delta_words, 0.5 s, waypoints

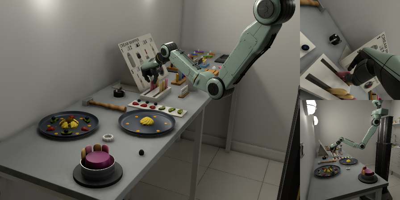R 26 587 1814, 15 90 40, -87 -8 49, 4, tips 19 40 149, 21 74 150, 8 52 89, -13 48 79. Base. Camera 672, 1 36 93, 100 -3 0

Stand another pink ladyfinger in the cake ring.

R down 2 tipaway 0 close 4t500507498i501492498m500500500r500500499 B500500500
